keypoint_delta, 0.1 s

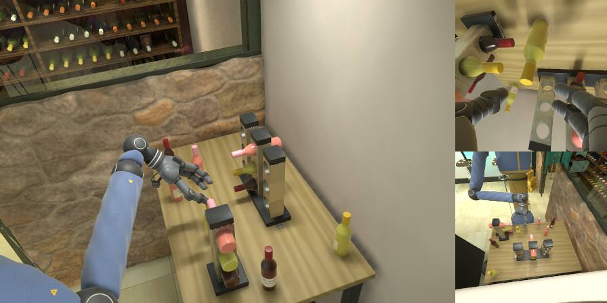R -140 796 824, 71 70 -7, -6 16 99, 72, tips 0 -49 177, 15 46 178, -15 46 178. Base. Camera 1010, -5 61 79, 100 8 0

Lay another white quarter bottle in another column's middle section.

R504500490486515497504495508t500500500i500501500m500500500 B500500500
